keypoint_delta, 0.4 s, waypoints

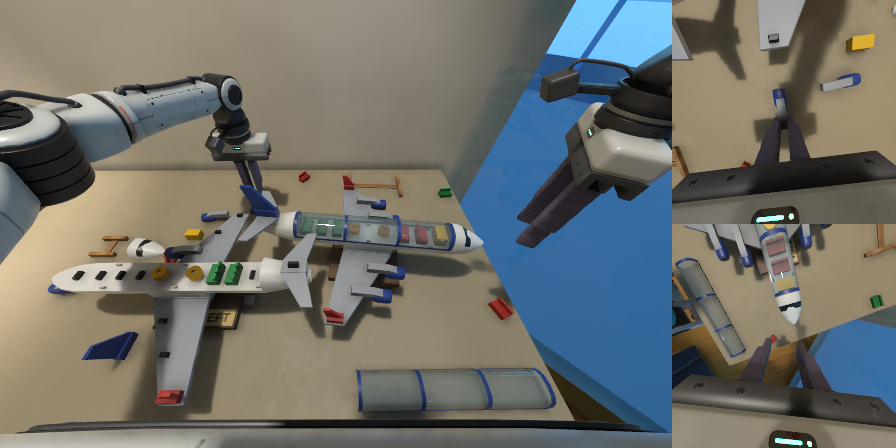R 312 275 234, 0 100 0, 49 0 87, 45. L -225 420 487, 0 100 1, -100 0 -2, 13. Base. Head 0 49. Camera 476, 0 75 66, 100 0 0

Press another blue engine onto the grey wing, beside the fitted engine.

R500500500 L490427454514499508485499491 B500500500 E500500
